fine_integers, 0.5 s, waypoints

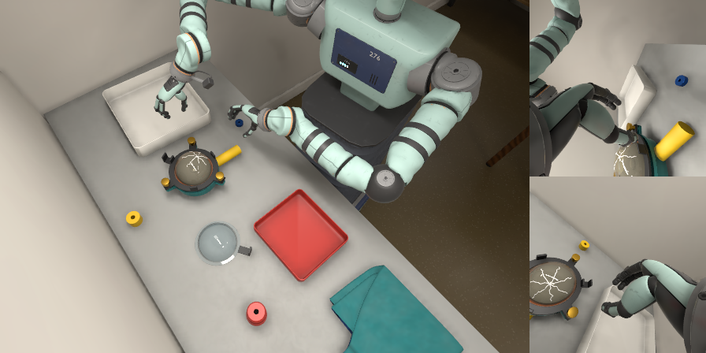R 516 -327 234, -1 0 -100, 93 -36 -1, 35, tips 13 16 104, 18 63 105, 4 63 105. L 391 -197 163, 36 -39 -85, 17 92 -35, 55, tips 13 -5 105, 18 -73 106, 3 -73 105. Base. Camera 810 274 979, -36 -32 -88, -67 74 1
51570,-32750,23395,-25822,-17797,47,3516,1262,1561,10430,1771,6333,10543,350,6341,10479,39120,-19710,16332,1383,26850,-5345,5484,1261,-540,10464,1775,-7252,10575,345,-7317,10537,0,0,0

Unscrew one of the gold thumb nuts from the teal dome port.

51477,-32720,17975,-25843,-17804,-67,3552,1276,1526,10434,1768,6353,10545,354,6334,10483,39145,-19740,10826,1393,26813,-5326,5477,1223,-602,10454,1775,-7208,10530,346,-7303,10536,11,-3,3
